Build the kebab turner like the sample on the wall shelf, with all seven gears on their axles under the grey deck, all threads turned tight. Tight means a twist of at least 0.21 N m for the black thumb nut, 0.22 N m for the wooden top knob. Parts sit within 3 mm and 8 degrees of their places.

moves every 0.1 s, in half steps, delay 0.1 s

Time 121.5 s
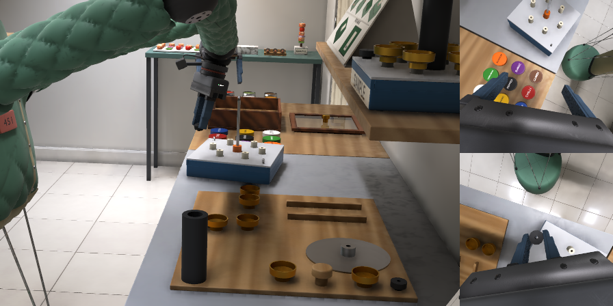C516 R484596677478597488454501589027e480508565 L496584763509588453402500481110e373571818

R505506604499510504500e508538613
R510510603499508506500e505546616
R513518604497508508500
R518524600496508510500
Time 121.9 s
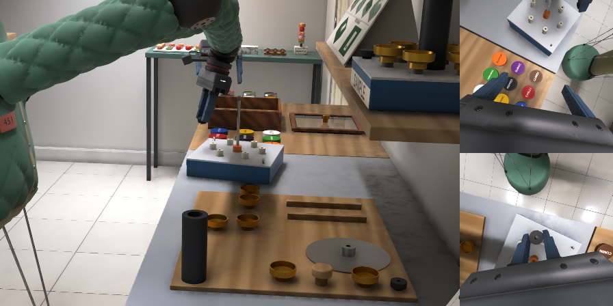C516 R486599700473595488460500592027e481515588 L496584763509588453402500481110e373571818

R523532593496508513500
R525540581495508515500
R519540558496506513500
R513536534496504510500
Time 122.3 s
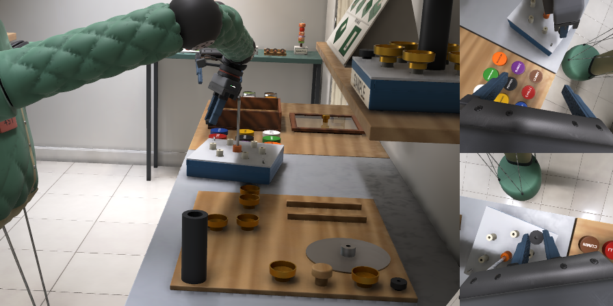C516 R491606719462592486466500594027e480529607 L496585763509588453402500481110e373571818

R506520513
hold
R499496496500500500500
hold
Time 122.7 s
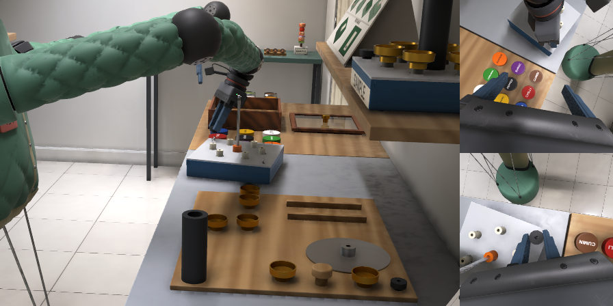C516 R492610722459590485467500594027e480533610 L496584763509588453402500481110e373571818

hold
R498504498
R498508498
R498512498502500500500
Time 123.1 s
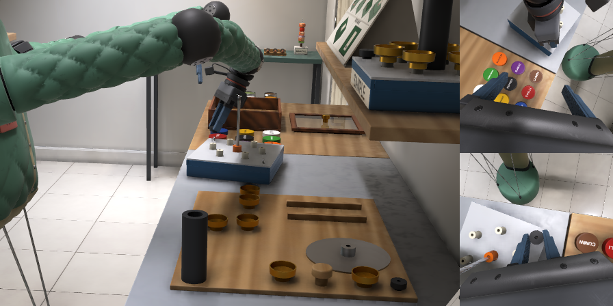C516 R492611722459590485467500594027e480534611 L496584763509588453402500481110e373571818

R498512498
R498516498
R496516499
R496512499
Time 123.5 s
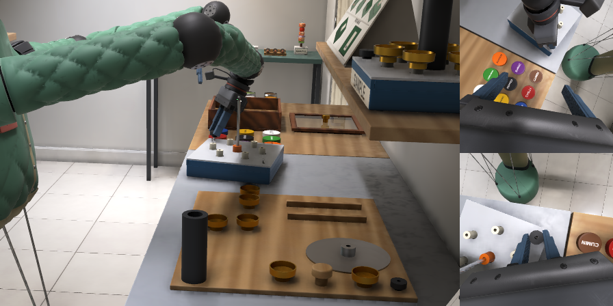C516 R492615722459590486467500594027e481536611 L496584763509588453402500481110e373571818

hold
hold
R498500500500500500510
hold
hold
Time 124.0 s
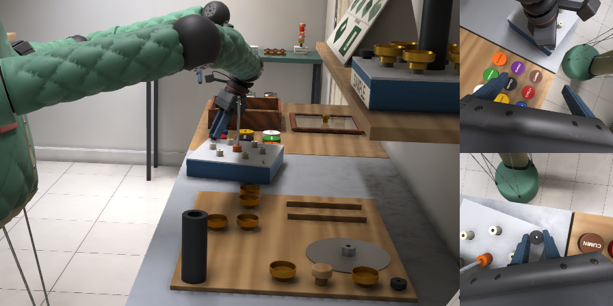C516 R492616722459590485467500594027e481536611 L496584763509588453402500481110e373571818

R498498498
hold
hold
hold
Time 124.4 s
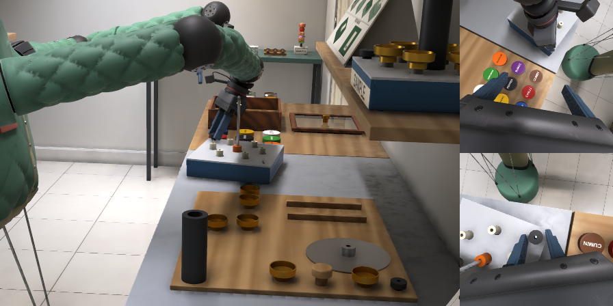C516 R492616722459590485467500594036e481536611 L496584763509588453402500481110e373571818

hold
hold
R506478501500498500509
R512456500500494498500
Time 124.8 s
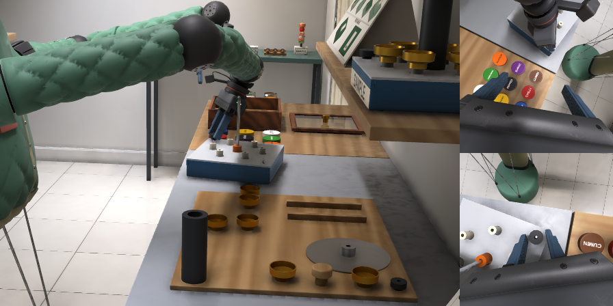C516 R493615722459590485466500594038e481536611 L496584763509588453402500481110e373571818

R509438483503484496500
R499434459503472494500
R490436436503464494500e499456471
R484440422503460494500
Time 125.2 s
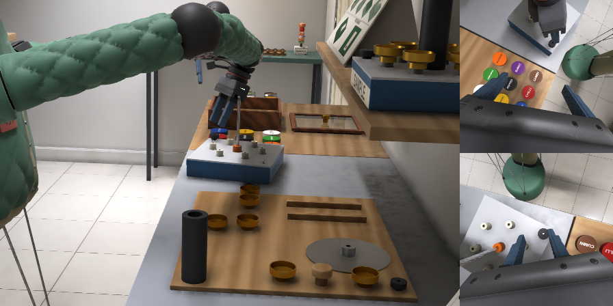C516 R494602716465591480450500587045e480526605 L496584763509588453402500481110e373571818

R486448411503460496500
R492458401500460498500
R501468393500460500500
R510476388500462500500
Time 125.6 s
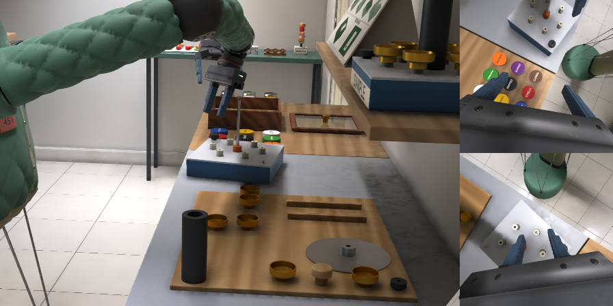C516 R492594696474593473427500569045e482517588 L496584763509588453402500481110e373571818

R519484382500462500500
R525490383500462500500e507492420
R531498385498464502500
R535502388496466501500
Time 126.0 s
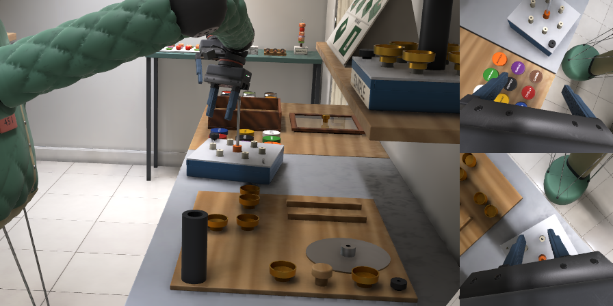C516 R498592671482593467411500546045e483514568 L496584763509588453402500481110e373571818

R538506391496468501500
R542508391496470501500
R546512390496470501500e501510433
R546514392494470501500
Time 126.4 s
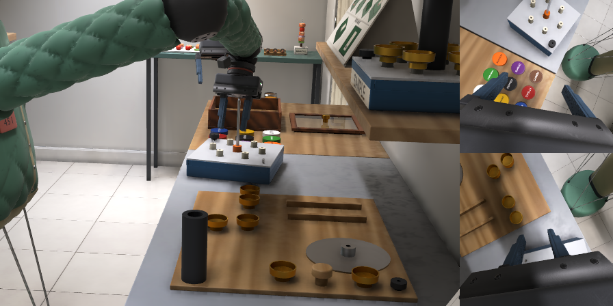C516 R507594649490591461403500525045e483514550 L496584763509588453402500481110e373571818

R548514392494468501500
R550516393494468501500
R552518393496470499500
R550518395496470499500e490512438
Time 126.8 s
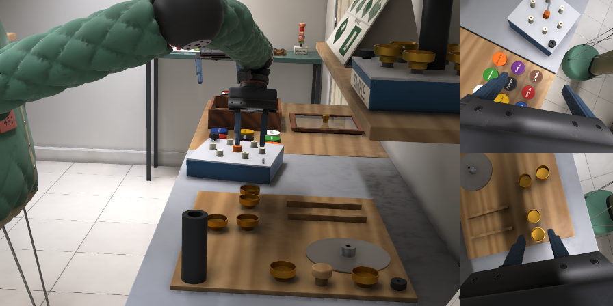C516 R518598627499590456400500503045e481516534 L496584763509588453402500481110e373571818

R550518395494470499500
R549514397494470499500
R549516397494470499500
R551516397494470497500
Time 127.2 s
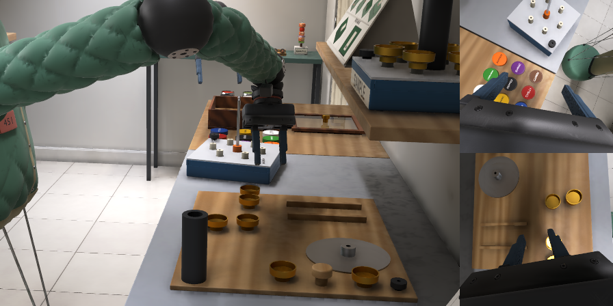C516 R529602605509588453402499480045e477518518 L496584763509588453402500481110e372571818

R552518395494470497500e481512440
R552518395496470497500e477512440
R551516399496472497500
R551516397496470497500
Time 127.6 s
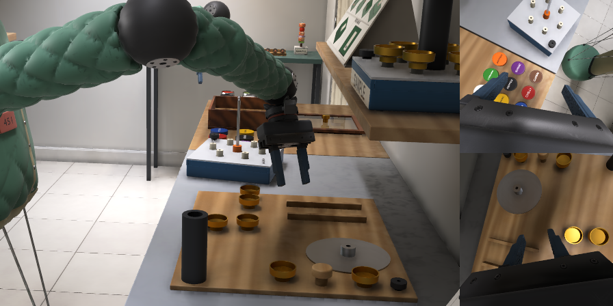C516 R540607583520586454408500460045e471520503 L496584763509588453402500481110e372571818

R553514397496470497500
R554516395498470498500
R553514401498470500500e473520445
R551514401498470500500e470518446
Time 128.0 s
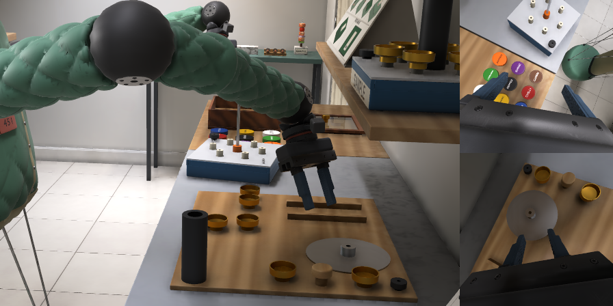C516 R551611562530585458419500441045e463524488 L496584763509588453402500481110e372571818

R553514399500470500500
R552514403502470500500
R555512402504470501500
R554514404504468503500
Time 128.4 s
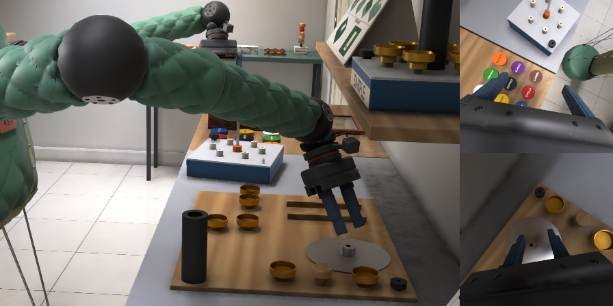C516 R563614542538586466434500425045e455529475 L496584763509588453402500481110e372571818

R554514404505468505500e481532467
R551518413505470507500
R544520430505474507500
R529520458505480507500
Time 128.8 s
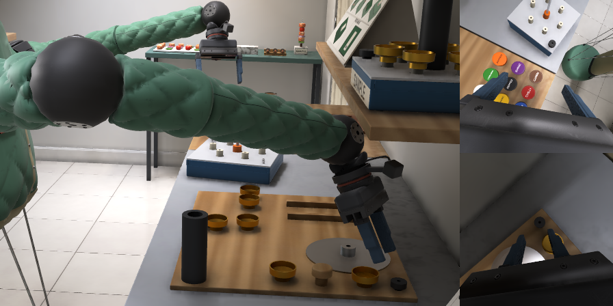C516 R574619524540589478452500412045e450535468 L496584763509588453402500481110e372571818

R514510478503488505500
hold
hold
hold
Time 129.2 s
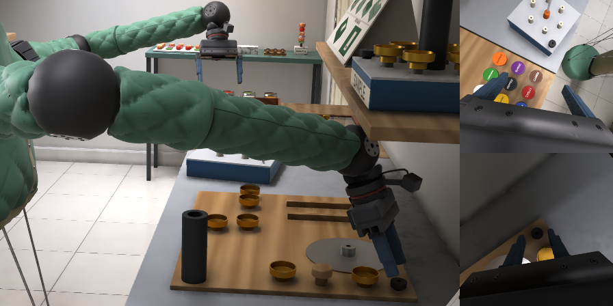C516 R576620521539590481457500410045e450537467 L496584763509588453402500481110e372571818

R498498500
hold
hold
R498498500
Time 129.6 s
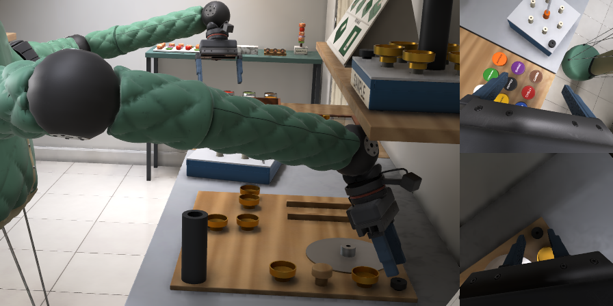C516 R576620521539590481457500410045e450537467 L496584763509588453402500481110e372571818

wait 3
R498504498
R499512496
R499516496
R501516496
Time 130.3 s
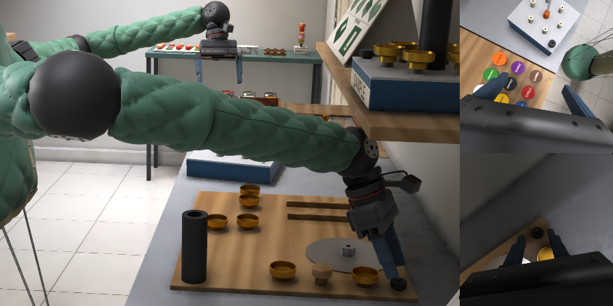C516 R576622521539590481457500410045e451538467 L496584763509588453402500481110e372571818

R505520495
R507522493
R505516493
R501504496
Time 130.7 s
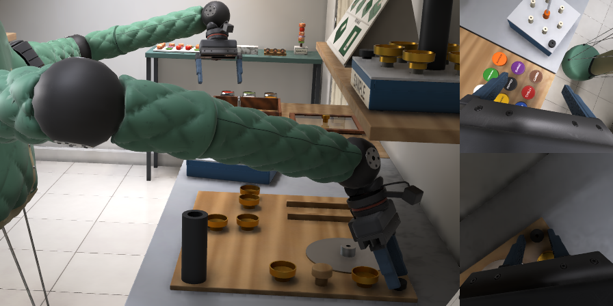C516 R578627520539590481457500410045e452541468 L496584763509588453402500481110e372571818

hold
hold
hold
hold
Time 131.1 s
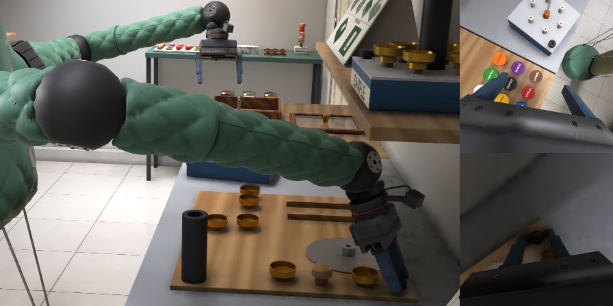C516 R578627520539590481457500410045e452541468 L496584763509588453402500481110e372571818

R496496497
hold
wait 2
R498498498500500498468
hold
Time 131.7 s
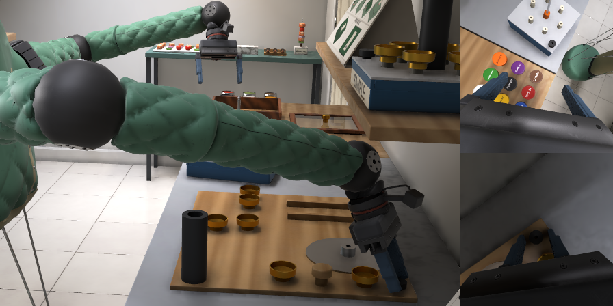C516 R578627520539590481457500410045e452540467 L496584763509588453402500481110e372571818

R498498498500500500500
hold
hold
hold
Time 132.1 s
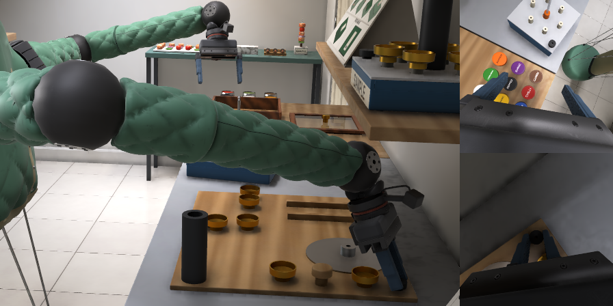C516 R578627520539590481457500410027e452541467 L496584763509588453402500481110e372571818

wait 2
R497476504500496498500 L499498496502492500460
R495456515499490496500e501482506 L499500492504482501460
R487446544497482491500 L498502486504472501460e500508498
R480450576496476489500 L499504484506464501500
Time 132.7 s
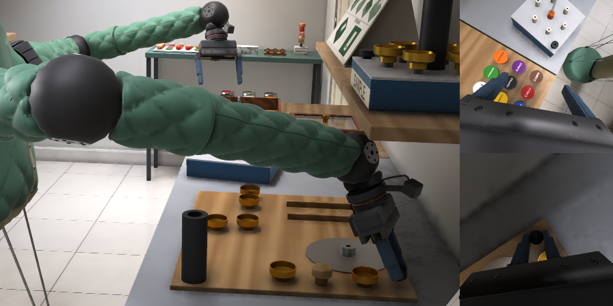C516 R577620524543589483463500407027e450537467 L496585762514589456405500469110e371573818

R472462595497474491500 L501504484506462501500
R471474603499474494500 L501506482506462503500
R466480606499474496500e522486528 L501506480506460503460
R464482606500476498500e525484532 L501506480506460503470
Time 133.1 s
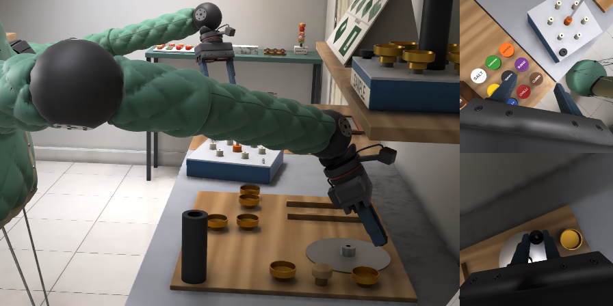C516 R571614546551586490481500402027e452533470 L497587758524591465418500443058e369574818

R463484603500478500500e527488533 L499504482505462505500
R460486607502478500500e532492538 L497504479505462505500
R460488607502478500500e532490540 L497504479503462505500
R461488605500480502500 L497504479503462505500
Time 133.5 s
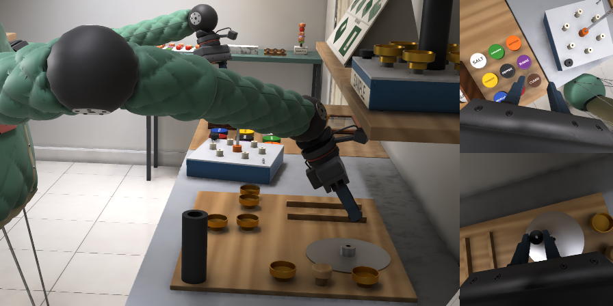C516 R563612568552586499497500400027e456529476 L497589755529593476437500423046e370573818

R461486605500480502500 L498504477503462505500
R459486605502478502500 L498504477503460505500
R459488605502478502500e536492551 L496504477503460507500
R459486603500480502500e537488557 L496504477503462507500
